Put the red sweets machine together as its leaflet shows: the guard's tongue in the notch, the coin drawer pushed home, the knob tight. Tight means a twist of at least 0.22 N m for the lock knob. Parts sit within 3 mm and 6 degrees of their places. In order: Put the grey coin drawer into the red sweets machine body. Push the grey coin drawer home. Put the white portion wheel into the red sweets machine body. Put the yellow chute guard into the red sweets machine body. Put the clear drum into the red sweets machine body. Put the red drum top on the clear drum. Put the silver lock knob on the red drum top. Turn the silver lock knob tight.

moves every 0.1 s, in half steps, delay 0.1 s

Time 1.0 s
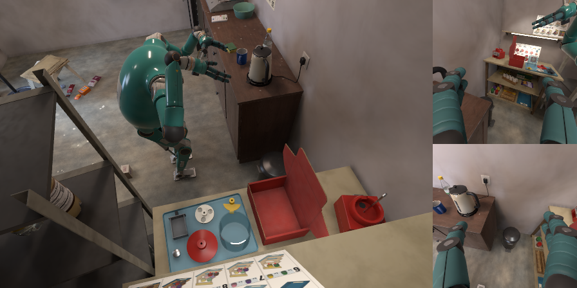C555 R489679479582550529538490408126t500425646i512574647m488574647e439696404 L479713571548507413413492451126t500575645i512426647m488426647e412768648

hold
R498492498 L500492500e497488507
R494474499500500498500e504482501 L498472498500500498500e491460518
R492454499501500496500e504466501 L496454499501500496500e484436523
R493444497e498454500 L496444501e481426519
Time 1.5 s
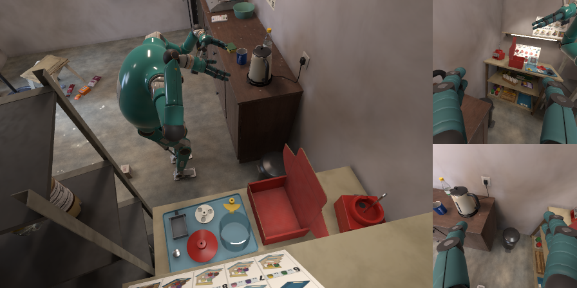C555 R488675479582549529539490408126t500425646i512574647m488574647e439694404 L478709571548507413413493451126t500575645i512426647m488426647e412764649

R497446496e490448500 L498444500e480426514
R500454498e483448497 L500452500e475430510
R504470501e477454494 L502472500e468442503
R511490502498502502500e481470495 L504494501499500504500e465460498
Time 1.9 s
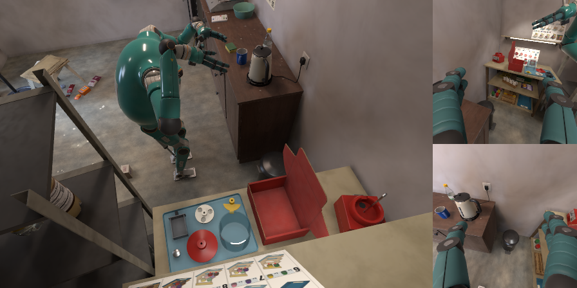C555 R488664478583548529538490408126t500425646i512574647m488574647e438683404 L478697571549507413413494451126t500575645i512426647m488426647e408748653

R511506502499500504500e496488499 L506508501e478484500
R506508501 L504510501
hold
L498492500
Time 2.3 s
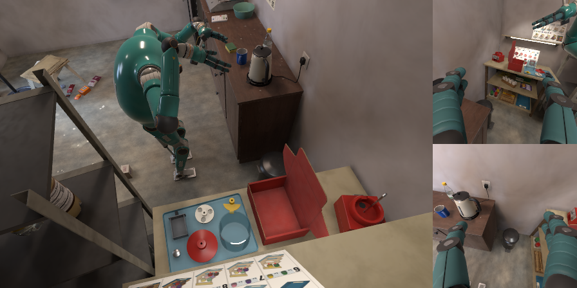C555 R489665479581550529539490408126t500425646i512574647m488574647e435680403 L479699571548507413413491451126t500575645i512426647m488426647e403743652

R498496500
hold
hold
hold
hold
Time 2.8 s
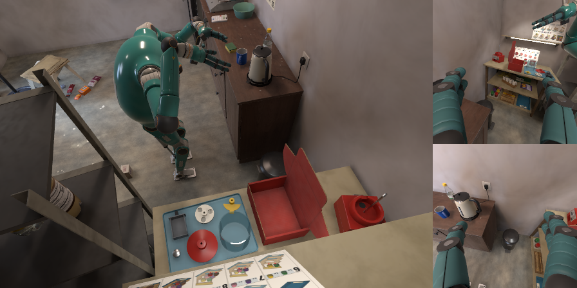C555 R489664479582550529539490408126t500425646i512574647m488574647e436680403 L479698571548507413413492451126t500575645i512426647m488426647e403743653

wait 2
R493500493498498498500 L510490500500502502500t500492500i500509500m500509500
R485502484493494495500 L522476500t500488500i500512500m500512500
R473504470488488492500 L537454494505504507500t500489500i500511500m500511500
R459508458484482490500 L546438484511506516500t500491500i500511500m500511500
R444514446482476489500 L547424464521504527500t500493500i500511500m500511500
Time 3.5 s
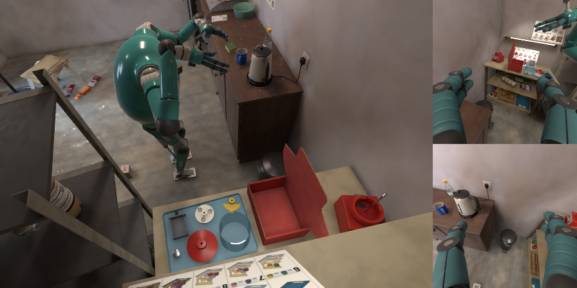C555 R486664476582548531543484411126t500425646i512574647m488574647e436686402 L483693571546510412412490453110t500564646i512437647m488437647e411738653

R435520440480474487500e483588497 L540420449530502535500t500494500i500510500m500510500
R429524439480474487500e458580493 L525428433537500540500t500494500i500504500m500504500
R423528440480478489500e442570492 L511444423542498544500t500495500i500499500m500499500
R422532444482480491500e430566494 L503464418544496543500t500495501i500507500m500507500
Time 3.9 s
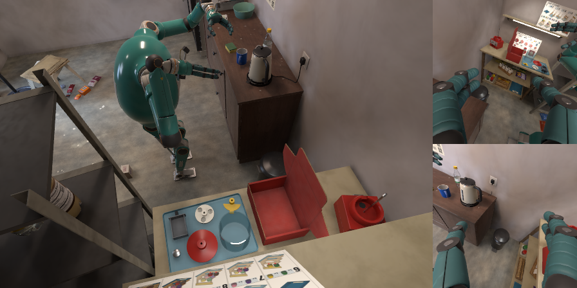C555 R473668464580546539555468423126t500425646i512574647m488574647e433704402 L492679561538538416415478452091t500556646i512448647m488448647e435708652

R422536448485482492500e420566497 L498484417546496543500t500501500i500502500m500502500
R423540452487486492500e414566504 L494502418546496543500t500498500i500502500m500502500
R422542456488490492500e403566512 L491514420547492541500t500482499i500512500m500512500
R421546463489492494500e392568520 L491534424549486538500t500498499i500499500m500499500
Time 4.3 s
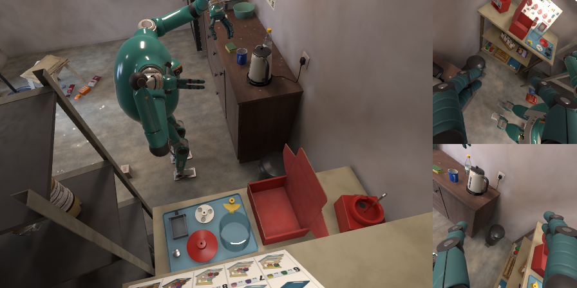C555 R456676452578544544561455435126t500425646i512574647m488574647e417719401 L492676544521573435426469441086t500554646i512451647m488451647e451679633

R419548467488492492500e390570535 L492544428551480536500
R420554473488496492500e389574549 L492562430552470532500
R421556477490498489500e390574567 L495572432553460528500e504450369
R422558483488500488500e397574584 L498588438552448520500e497468371
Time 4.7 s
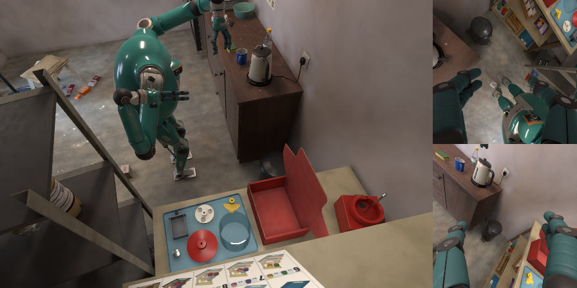C555 R441685445579543544561447441126t500425646i512574647m488574647e394735409 L490684531505593465441474424081t500549646i512452647m488452647e457664606

R421558489485502482500e408572603 L500590439546438508500e487480376
R422562497480504477500e425574620 L503606445534434494500e488500407
R428562504475504474500e447572633 L508612454521436480500e496518440
R439554510475504474500e467560627 L512612462506448464500
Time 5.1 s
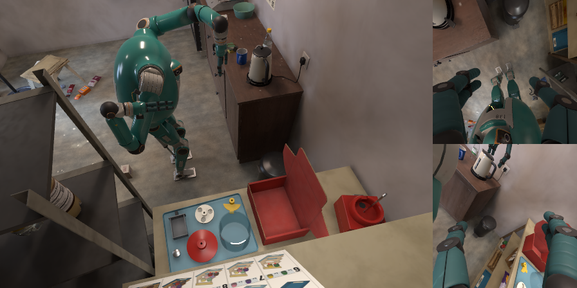C555 R422699442585536537552433447126t500425646i512574647m488574647e374752431 L490707517500600504486504401084t500551645i512450647m488450647e456660581

R451546512478504475500e486544612 L515616467498460454500
R467532510483504483500e497530580 L520616476494472454500
R481520507488502488500e502518548 L526614486494480463500
R490510504e500508522 L532606497496488474500
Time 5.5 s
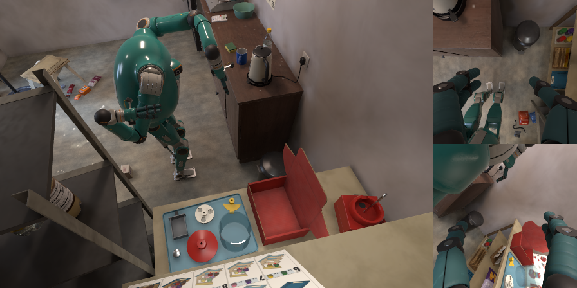C555 R411709444592525530537417458126t500425646i512574647m488574647e370762454 L494731511527596511519505402084t500551645i512450647m488450647e457667575

R498504500498500498500 L533588505497494484500
L528558508
R500500500 L518538509
L509516507
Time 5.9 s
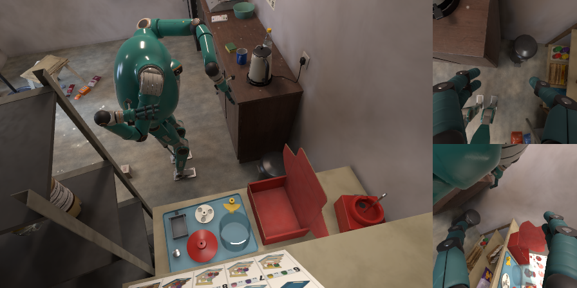C555 R410710444593524529534415460126t500425646i512574647m488574647e370763457 L500749511539592511526501403084t500551645i512450647m488450647e458676574

hold
hold
hold
B501499497
B503497490
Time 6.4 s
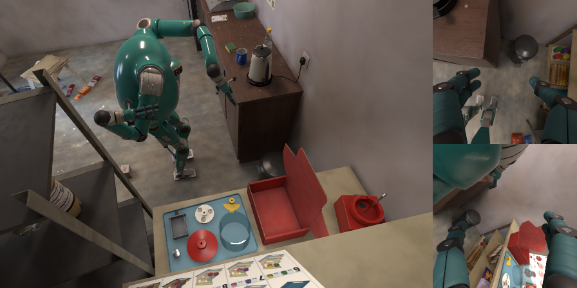C555 R410710444593524529534415460126t500425646i512574647m488574647e370763457 L502752512539592511525500403084t500551645i512450647m488450647e459678574

L502500498 B507493478
B511489466
B514485456
B516482447
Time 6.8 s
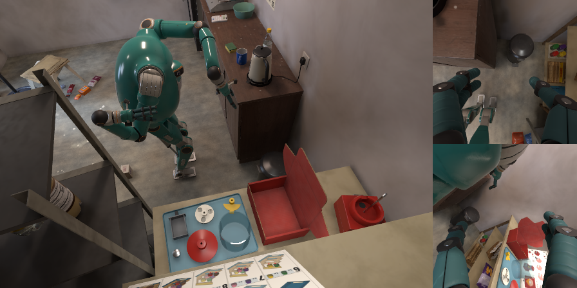C555 R408710442594524524532415459126t500425646i512574647m488574647e368763456 L503752505539592509521500402084t500551645i512450647m488450647e464678568

L500500500 B519479438
L500500500500500498500 B521477431
B522475426
B522474423
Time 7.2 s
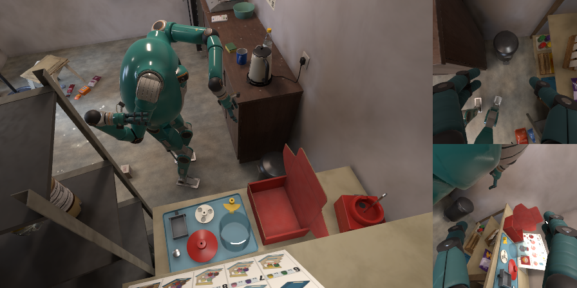C555 R402710433597524508525415454126t500425646i512574647m488574647e364763454 L505752480540592502504500400084t500551645i512450647m488450647e478678547

B523474422
B523474422
B523474424
L500500500 B522475428
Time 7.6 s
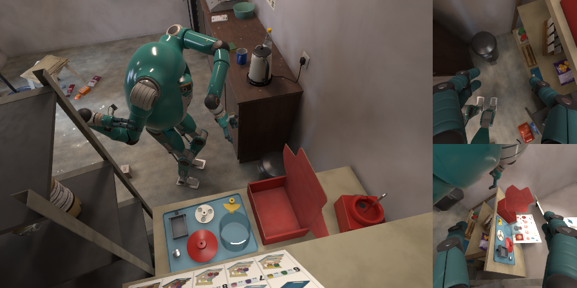C555 R390710423596524486514415449126t500425646i512574647m488574647e358763452 L502752445540591493481500402084t500551645i512450647m488450647e491678516

B520478433
B517480440
B515483449
B513487459
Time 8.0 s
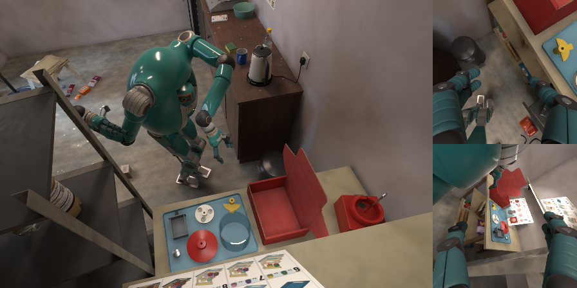C555 R376710416590524464502415447126t500425646i512574647m488574647e353763452 L490752411537591484459500409084t500551645i512450647m488450647e495678487

B510490470
B506494481
B502498491
B503500493
